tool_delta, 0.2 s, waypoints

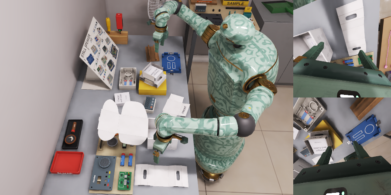R 84 912 1223, -1 100 0, 45 1 89, 68. L 81 993 559, 1 100 1, -52 1 -85, 110. Base. Camera 1126, 0 75 66, 100 -1 0

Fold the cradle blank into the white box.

R500500500 L515525518500500472500 B500500500
